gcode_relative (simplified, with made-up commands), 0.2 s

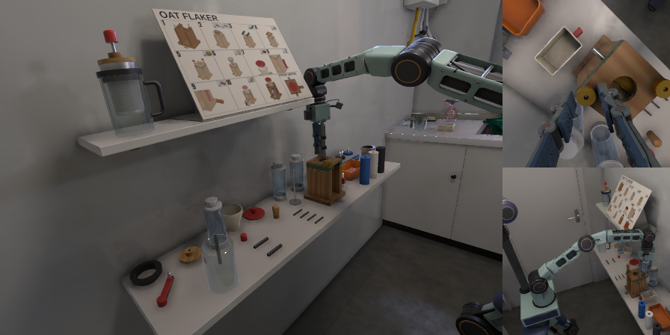R 685 -58 183, -4 1 -100, -83 56 4, 34. Base. Camera 136 790 480, 71 -62 -33, -68 -73 -11

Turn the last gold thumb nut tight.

G91 G1 X0.1 Y-0.2 Z-0.3 A0.3 B-0.5 C23.3 S34.0
